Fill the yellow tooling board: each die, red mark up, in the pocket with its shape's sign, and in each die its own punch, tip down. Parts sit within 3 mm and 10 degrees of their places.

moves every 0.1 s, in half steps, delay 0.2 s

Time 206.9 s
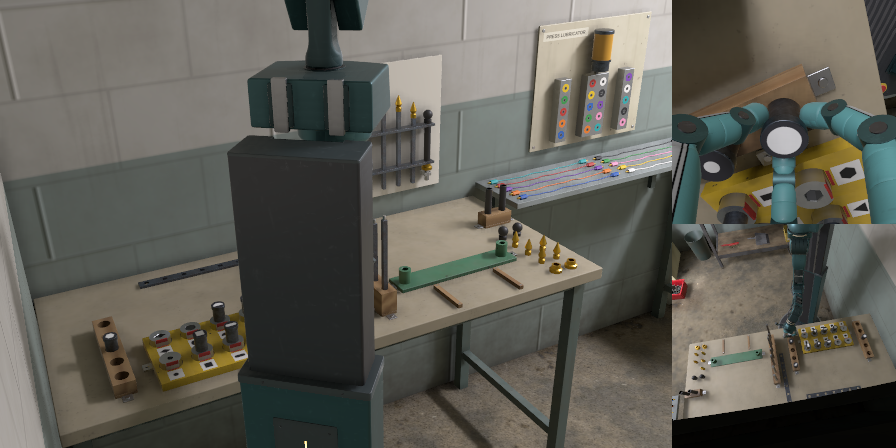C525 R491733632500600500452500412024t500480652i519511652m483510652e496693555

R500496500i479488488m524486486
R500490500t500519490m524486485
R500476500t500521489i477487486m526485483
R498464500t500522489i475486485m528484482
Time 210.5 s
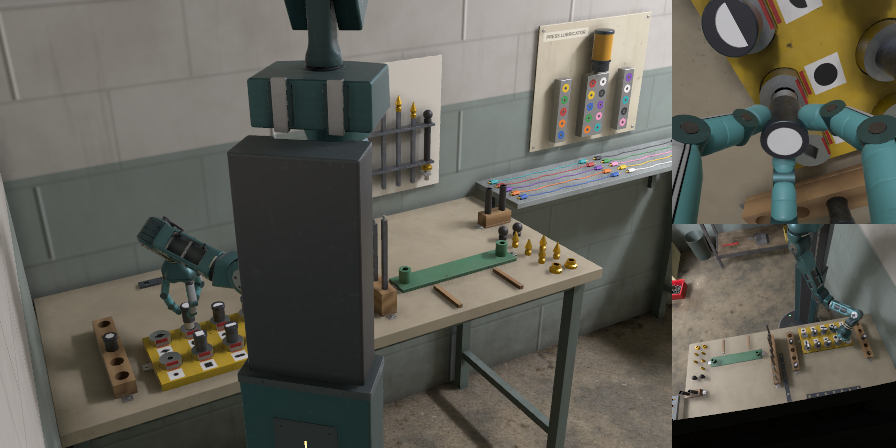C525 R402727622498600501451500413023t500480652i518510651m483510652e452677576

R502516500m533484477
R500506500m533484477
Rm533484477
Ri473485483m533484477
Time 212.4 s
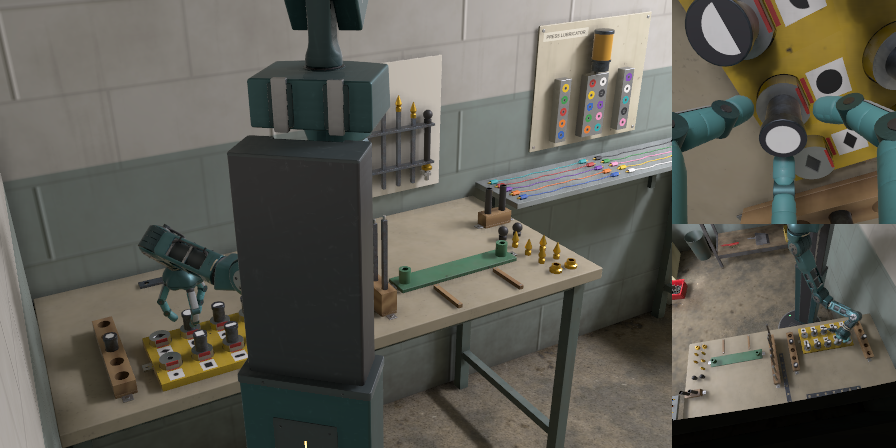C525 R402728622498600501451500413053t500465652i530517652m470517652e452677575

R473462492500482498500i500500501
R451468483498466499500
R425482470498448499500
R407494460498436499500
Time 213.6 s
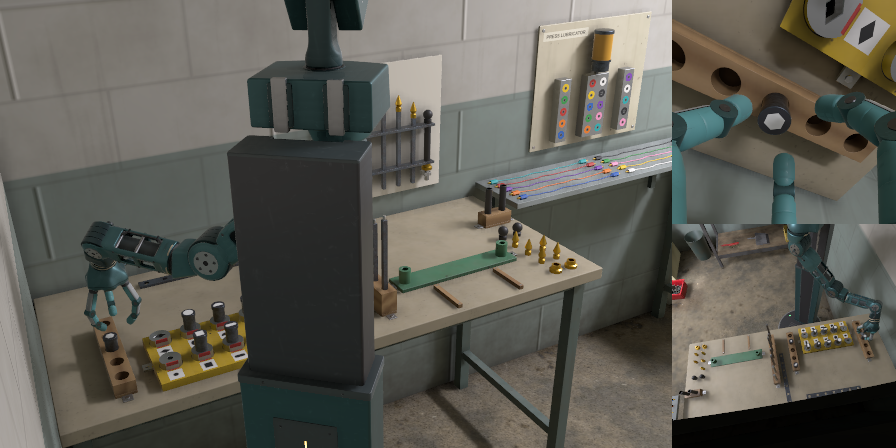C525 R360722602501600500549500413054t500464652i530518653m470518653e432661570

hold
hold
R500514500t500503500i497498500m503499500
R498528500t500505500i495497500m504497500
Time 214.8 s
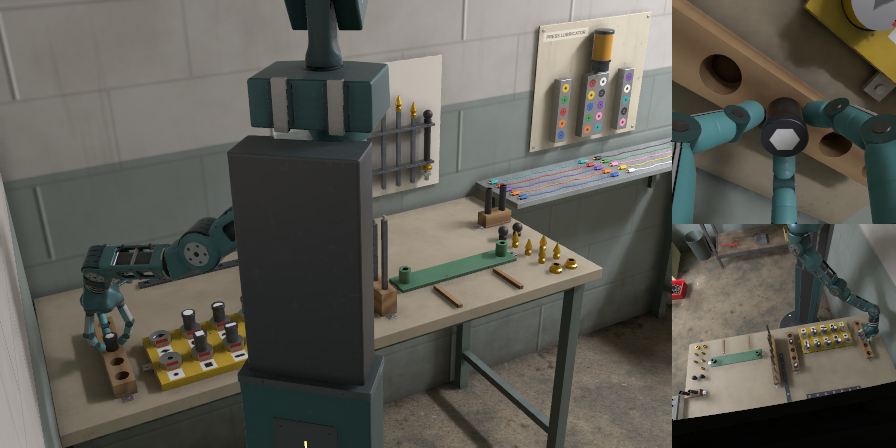C525 R359733602500600500551500414032t500475652i520512653m478512653e429658570

Rt500500499m502499500
Rt500509496i486492493m512493494
Rt500517492i476486487m521488488
Rt500518492i475486486m522487486
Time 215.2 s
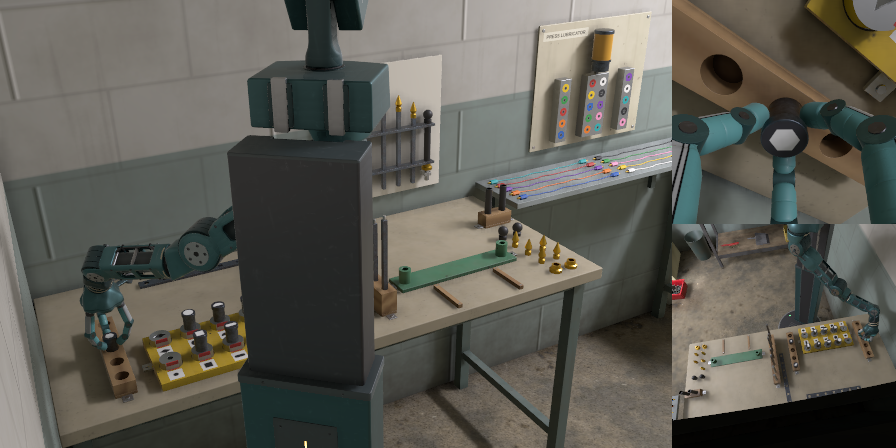C525 R359733602500600500551500414026t500478652i519511652m482510653e429658570

hold
R500494500
R500488500
R500476500
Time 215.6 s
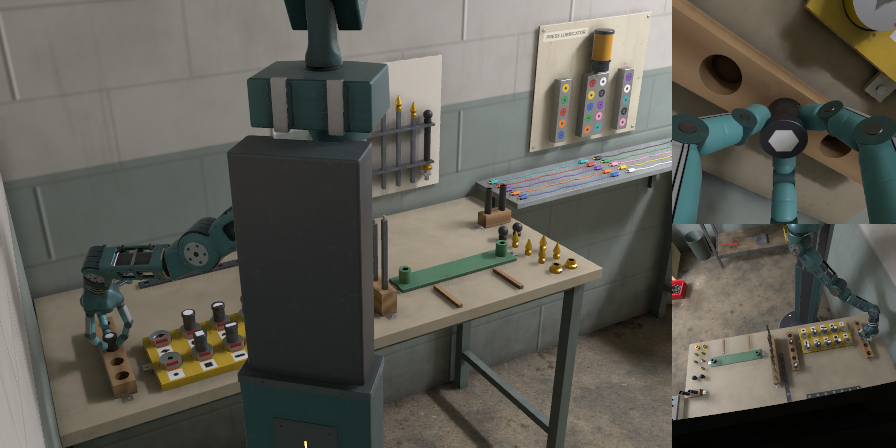C525 R359733602500600500551500414024t500479652i517510652m483510652e429658570

R502464500
R505456503500502500500t500518491i476486485m523487486
R514454507500506500500t500521489i473484482m525485483
R538452520500514500500t500523487i470482479m528484480
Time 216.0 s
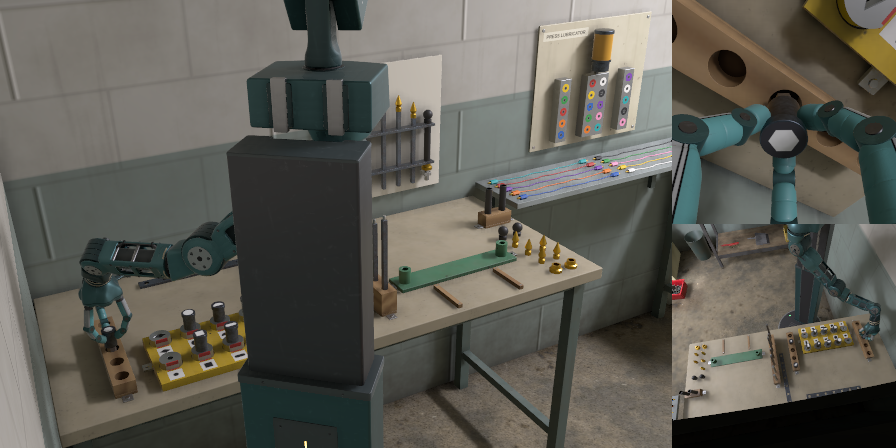C525 R359727602500600500551500414024t500479652i517510652m483510652e431661570

R565452532500522498500t500524487i469482478m529483479
R590454543499530496500
R605458547500536498500
R616466547500538498500
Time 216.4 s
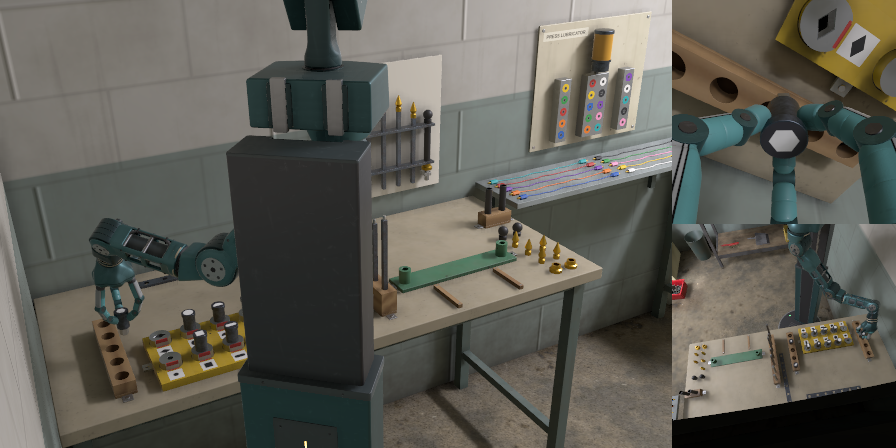C525 R372717608501600500537499407023t500480652i517510652m483510652e440669571

R619470542500538498500
R620478540500538500500
R622486537500538500500
R625496535502538500500
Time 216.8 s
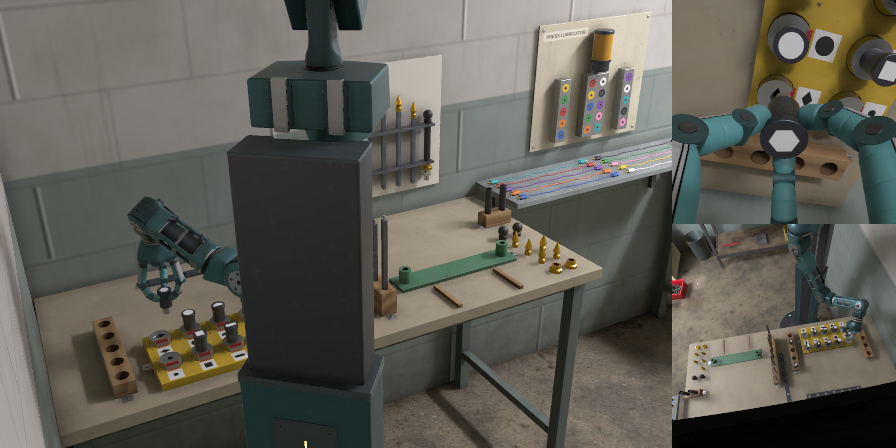C525 R398710618500600499509499400023t500480652i517510652m483510652e453679574

R626502530502536500500
R627510526500536500500
R626514522500538498500
R627518516501538498500
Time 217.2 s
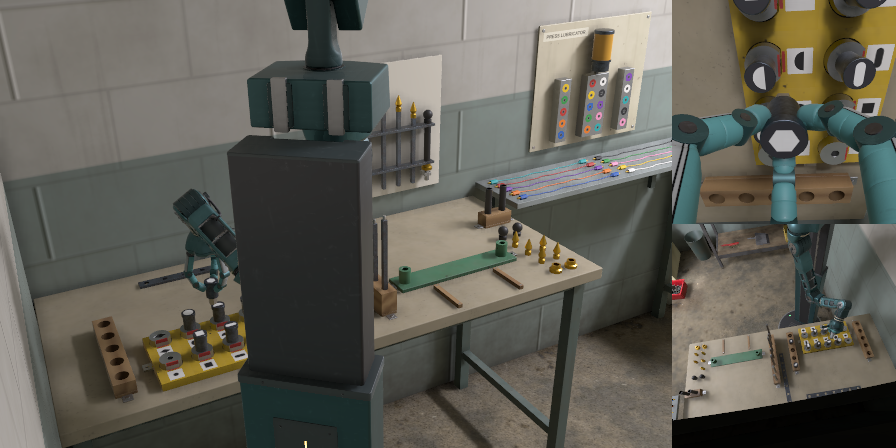C525 R425711624499600500482500402023t500480652i517510652m483510652e468686573

R625522510502536500500
R619532499500534498500
R606538490500532498500
R581540485500524498500
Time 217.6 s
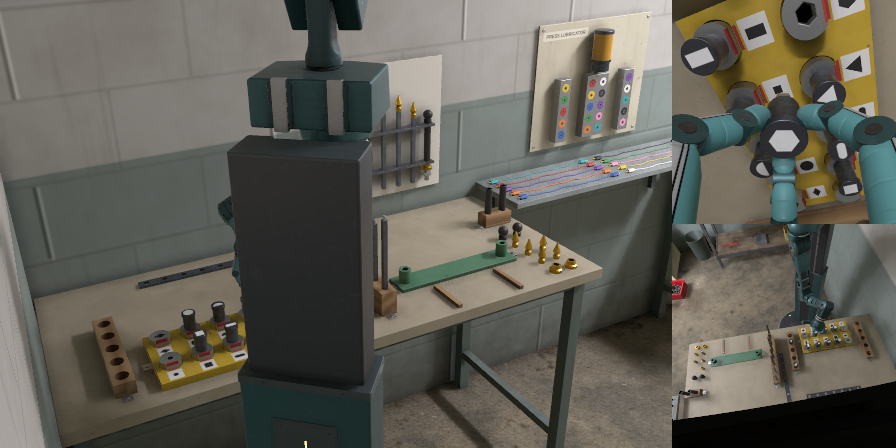C525 R455717626499600500453499412023t500480652i517510652m483510652e483691567

R551538488500516498500
R523524493
hold
R500498500
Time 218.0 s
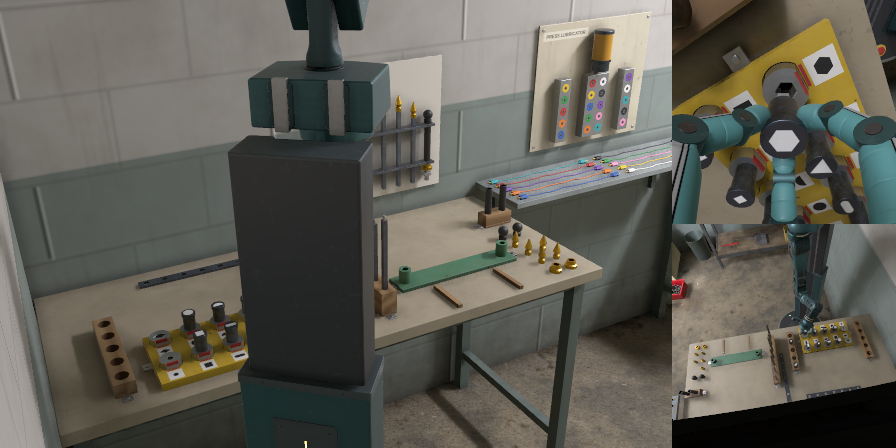C525 R465724623499600500444499417023t500480652i517510652m483510652e490693560

hold
R500498500
R500500500
R498504499498500500500
R500508498
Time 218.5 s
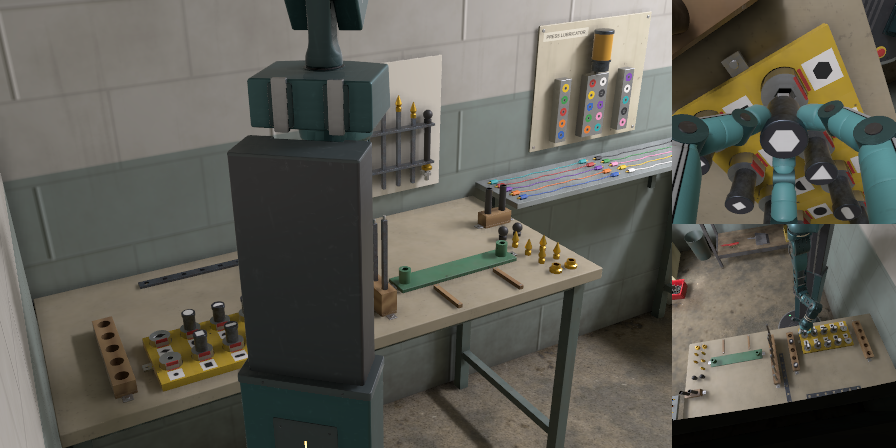C525 R465724623500600500444500417023t500480652i517510652m483510652e490693560

R500508500i470481479
R500510500
R500514500
R500518500
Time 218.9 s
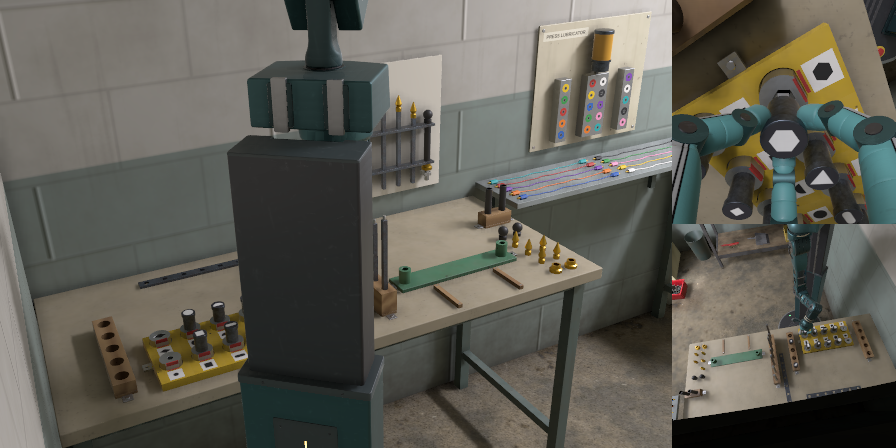C525 R464726623500600499444499417023t500480652i517510652m483510652e491693560

R500520500
R500512500i470481479
R500504500i470481479
Ri470481479
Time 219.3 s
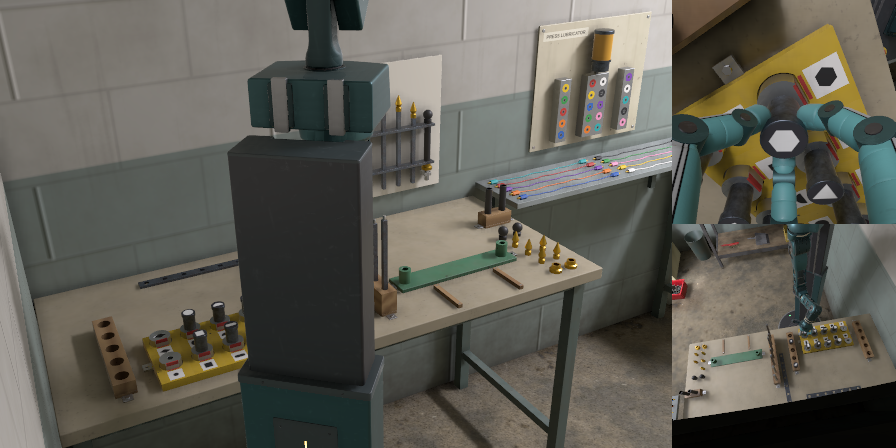C525 R464730623500600499444499417023t500480652i517510652m483510652e491693559

Ri470481479
R500500500t500518491i476485486m523487486
R500502500t500506497i491495496m508495496
R500504500t500499500i501500500m499500500
R500504500t500499500
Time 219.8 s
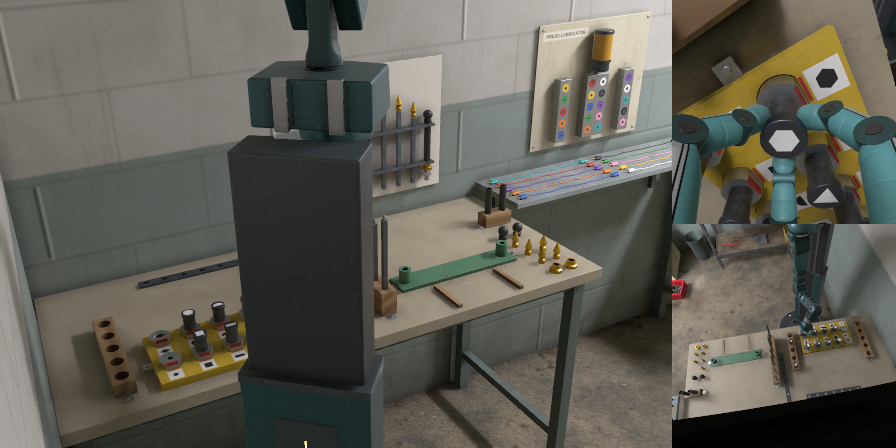C525 R464731623500600499444499417024t500479652i518510653m483510652e492693559

Rt500499500i501501500m499501500
Rt500498500i501501500m499501500
R500500500t500494500i505503500m495503500
Rt500487500i511506499m489506500
R500496500t500485500i513508499m487508500
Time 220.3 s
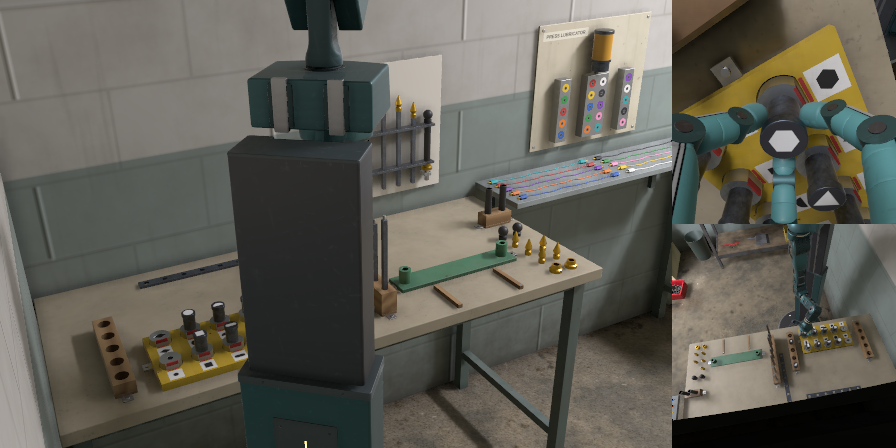C525 R464731623500600499444499417029t500476652i520512653m480511652e492693558

R500482500t500490500i510506500
R500464500
R502456501
R507456511500498500500
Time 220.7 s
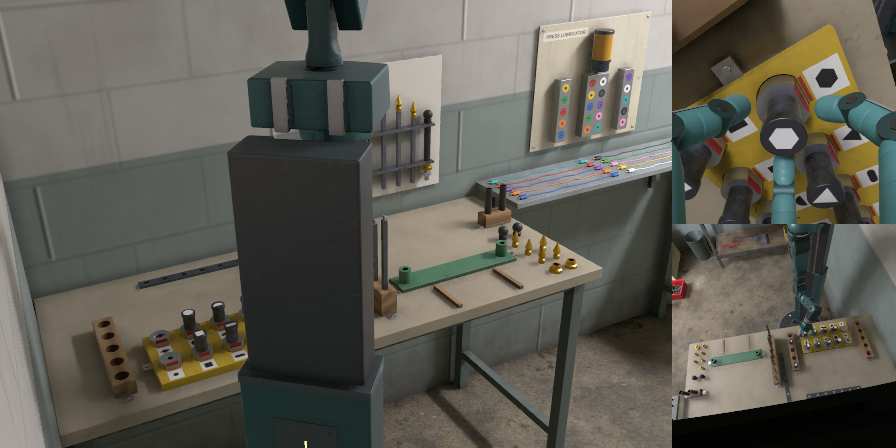C525 R464729623499600499444499417058t500462652i532519652m468519652e491693559

R529468534500492500500
R551484560500488500500
R570496578500484498500
R576502581501482498500
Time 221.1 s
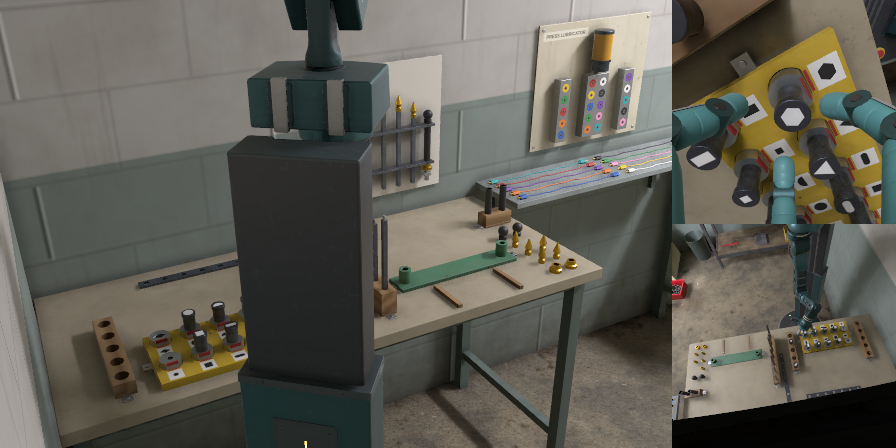C525 R469721628499600499448499415060t500461652i533519653m467519652e490692564

R567510567502484500500
R547516544502490501500
R523512521
R507504504502498500500
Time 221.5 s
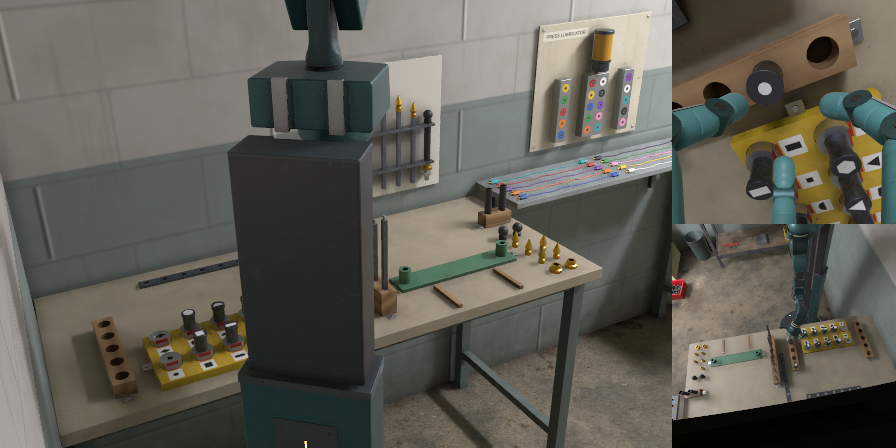C525 R484722645500600499458499409060t500461652i533519653m467519652e492691571

R500500500
hold
R500504500t500502500i498499500m502499500
R498514500t500504500i496497500m504498500
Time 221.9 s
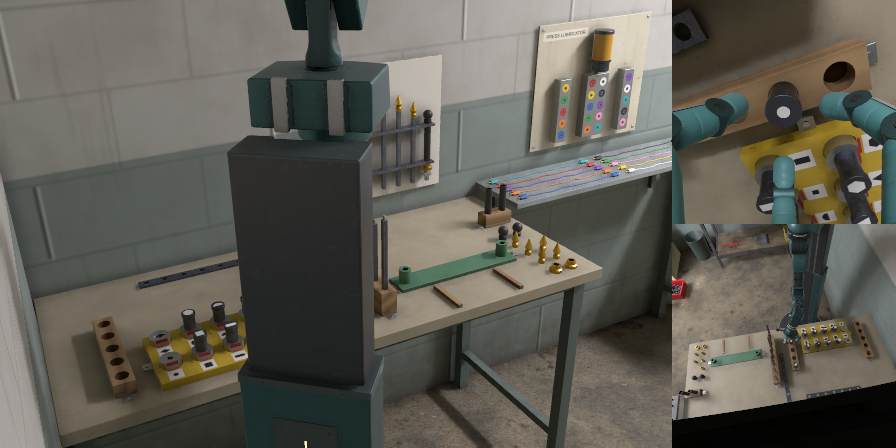C525 R485723646500600500459500409060t500461652i533519653m467519652e492691571

R498524500
R498534499t500504500i496497500m504498500
R498538499t500504500i496497500m504498500
R500532500t500504500i496497500m504498500
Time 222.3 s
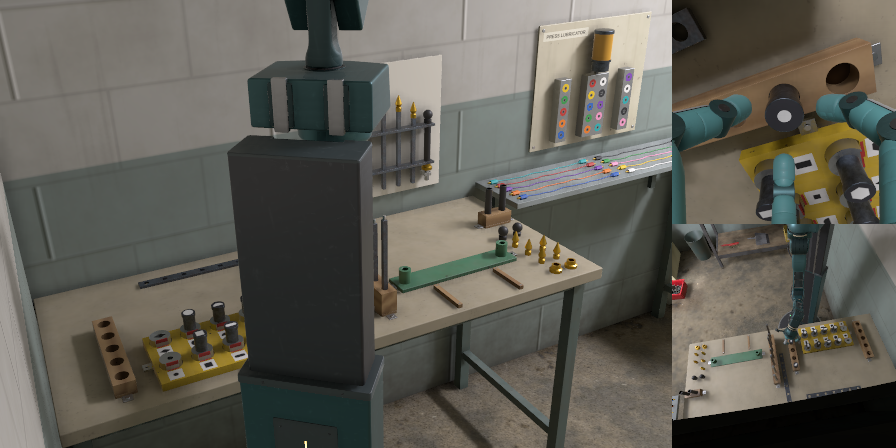C525 R485728646500600500459500409052t500466652i529517652m470517652e492691569

R500524500t500504500i496497500m504498500
R500514500t500504500i496497500m504498500
Rt500504500i496498500m504498500
Rt500504500i496497500m504498500
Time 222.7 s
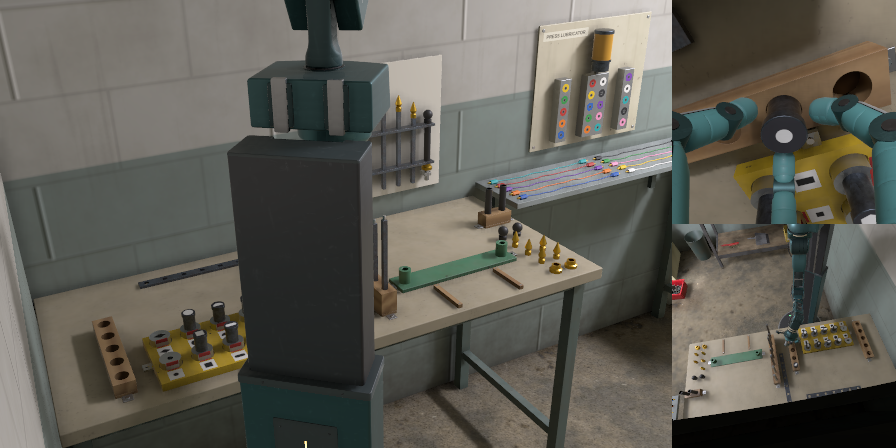C525 R485733646500600500459500409042t500470652i525514652m474515652e493692568

Rt500504500i496497500m504498500
Rt500504500i496497500m504498500
Rt500504501i496497500m504498500
Rt500504501i495497500m504498500
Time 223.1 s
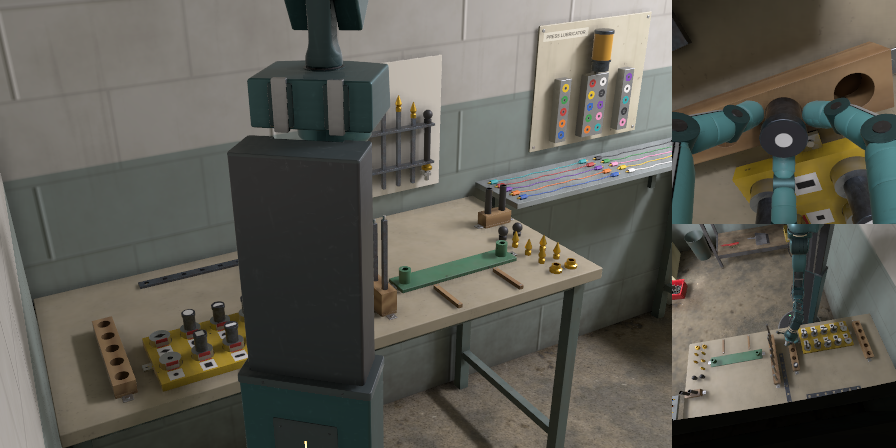C525 R485733646500600500459500409031t500476652i520511653m479512652e493692568

Rt500499500i500500499m504498500
Rt500502499i497498499m502499499
Rt500512494i485491492m514492492
Rt500522490i475485485m523486485
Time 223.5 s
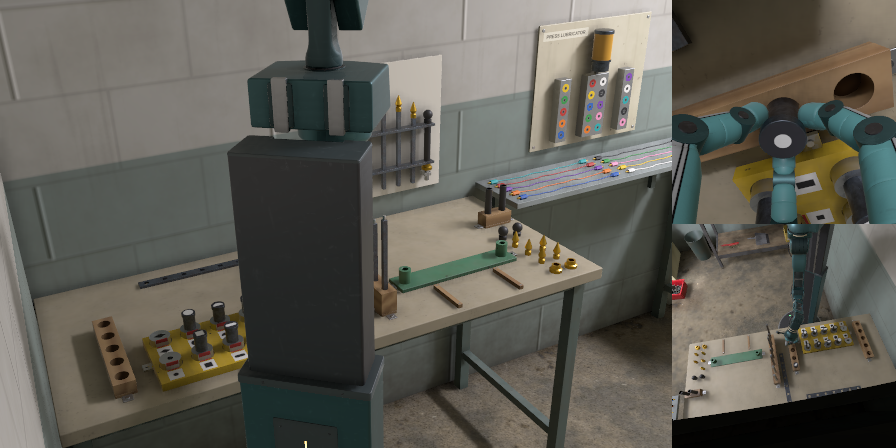C525 R485733646500600500459500409028t500476653i519511653m481511653e493692568

Rt500519491i477487486m522487487
Rm521488488
R500498500
R500494500
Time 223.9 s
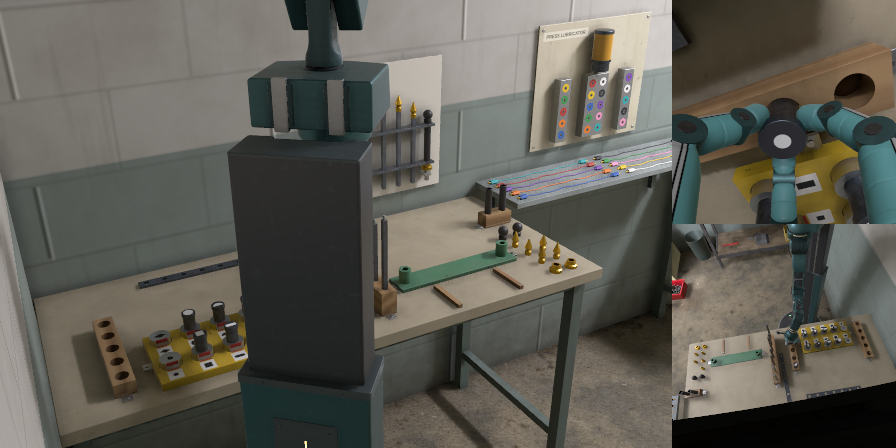C525 R485733646500600500459500409024t500479652i517510652m483510652e493692568

R500488500
R500474500
R500464500
R496462499t500521490i475485484m523486485
R484462493t500519491i477486486m521487487
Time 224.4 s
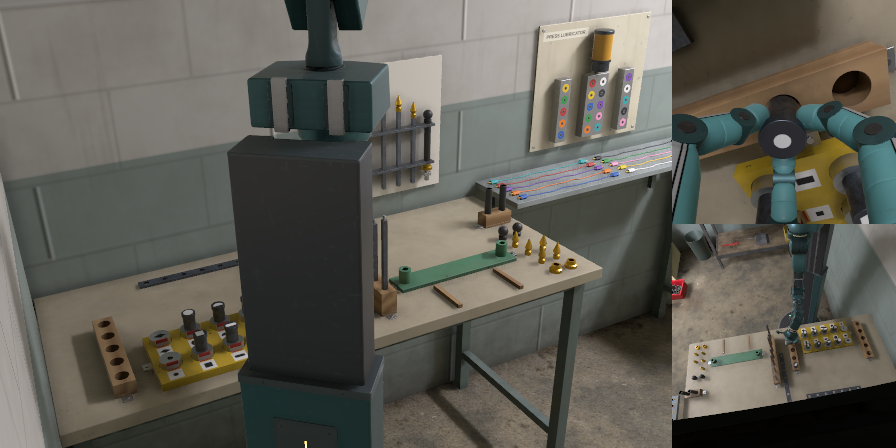C525 R485730646500600500459500409024t500479652i517510652m483510652e492692569

R457466483498498499500t500521490i475485484m523486485
R430472473496496499500t500523488i473483481m526485483
R407482462496494501500t500525486i470482478m529483480
R393488455494494501500i470482478
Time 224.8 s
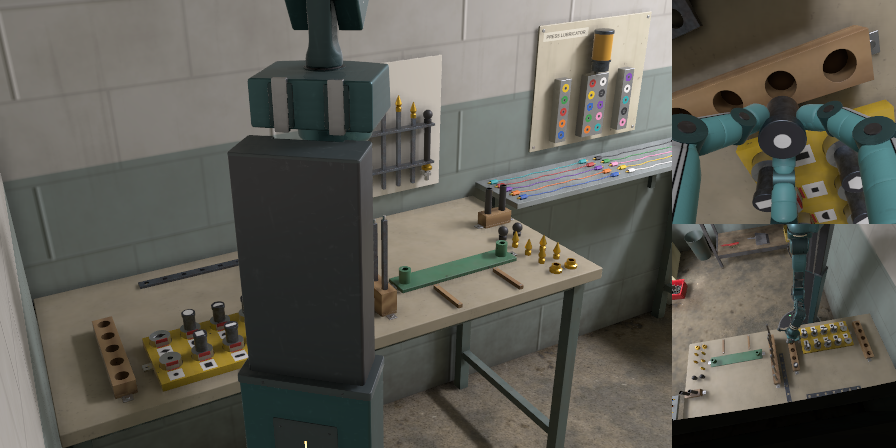C525 R478722643500600499460499408023t500479652i517510652m483510652e490691571

R388492450496494501500
R390494450496494501500m528483480
R389496448499492502500
R389494448
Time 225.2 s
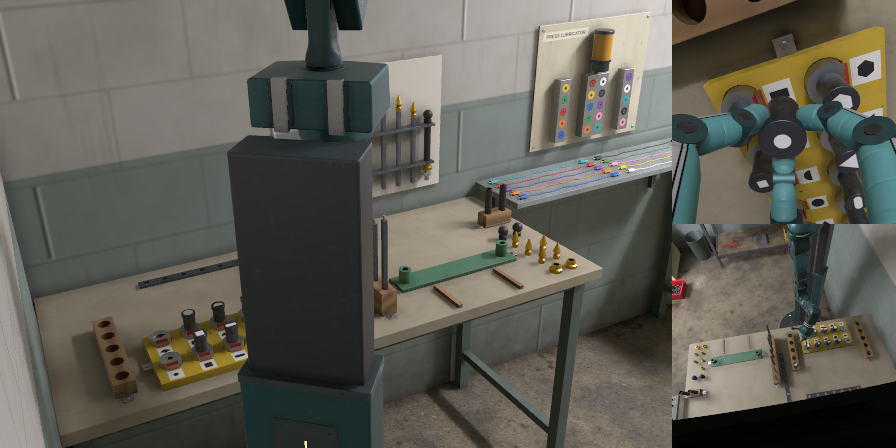C525 R455720633500600497464497407023t500479652i517510652m483510651e482690570

R391494447501494504500
R391492447501494504500
R391492445501494504500
R392494443503494503500
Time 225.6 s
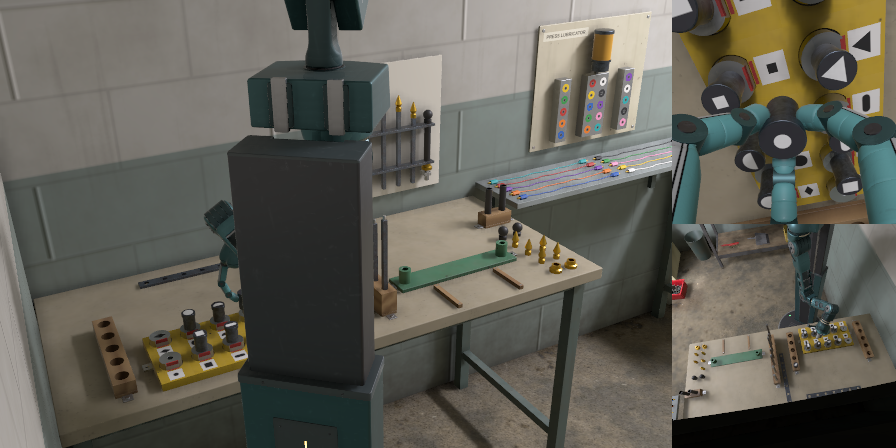C525 R431719622499600497469497405023t500479652i517510652m483510651e472688570

R398496433503496503500
R409498425503496503500
R425504415502496500500
R445512414501496496500
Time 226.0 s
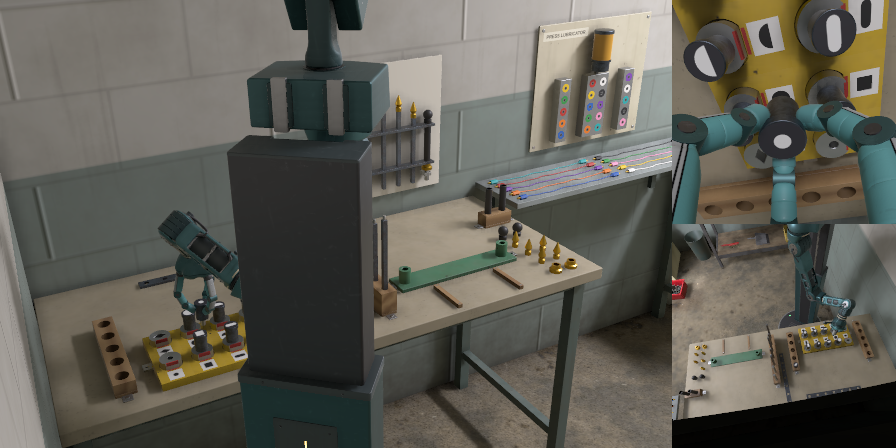C525 R405719606497600500473499404023t500479652i517510652m483510651e460684566

R467522428499496496500
R482524451
R493514477
Ri470481478m528483480
